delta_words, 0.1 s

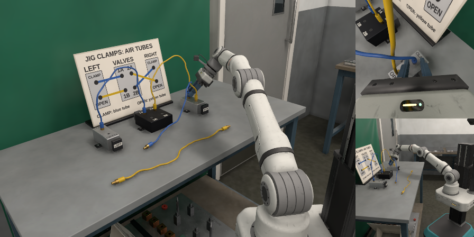R 43 522 1371, -65 75 -7, -11 0 99, 28. Base. Camera 598, -1 43 90, 100 3 0

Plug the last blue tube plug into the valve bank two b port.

R right 9 up 10 away 1 B500500500
